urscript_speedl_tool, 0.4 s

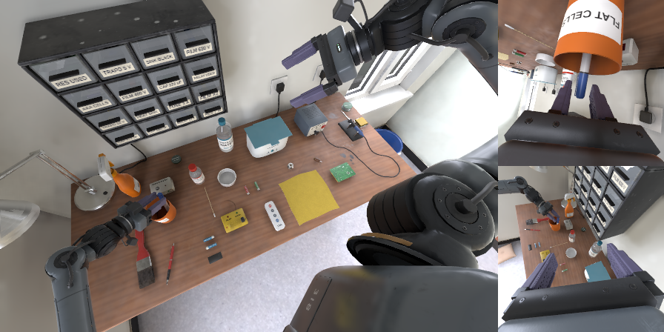R 102 299 377, -78 63 6, -14 -26 95, 94. L -339 681 218, 38 52 76, -89 0 45, 35. Base. Camera 808, 0 89 46, 100 0 0

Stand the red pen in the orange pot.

speedl(in_tool([0.000, 0.000, 0.000, 0.00, 0.00, 0.00]), a=5) # right
rq_move(0) # right
speedl(in_tool([-0.044, 0.000, -0.124, 0.00, 0.00, 0.00]), a=5) # left
rq_move(160) # left
set_base([0.000, 0.000, 0.000])
